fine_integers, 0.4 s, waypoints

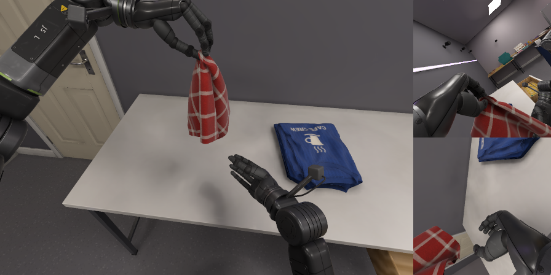R 407 -103 1062, 67 73 12, 57 -40 -72, 35, tips 15 22 124, 20 72 125, 4 72 125, -12 73 121, -28 75 109. L 469 -12 1338, -11 -63 -77, 14 75 -64, 1, tips 15 -41 123, 20 -56 125, 4 -57 125, -12 -52 122, -27 -54 109. Base. Head -3 45. Camera 73 -4 1486, 71 -4 -70, -5 -100 0
40693,-10321,106227,-15720,-172,-12086,3523,1491,2188,12428,2042,7203,12541,400,7220,12499,-1227,7298,12129,-2803,7508,10936,46874,-1205,133792,-2581,-28894,10516,86,1518,-4084,12285,2037,-5603,12486,409,-5736,12514,-1210,-5203,12168,-2717,-5415,10927,0,0,0,-513,7805

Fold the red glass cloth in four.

40767,-8582,107899,-14269,2255,-10661,3476,1503,2157,12428,2024,7191,12543,400,7319,12499,-1300,7223,12129,-2703,7408,10936,46878,-1204,133778,-2576,-28906,10496,0,1628,-5352,11792,2004,-4783,12180,432,-5242,12298,-1206,-5185,12160,-2715,-5409,10928,4,3,0,-511,7811
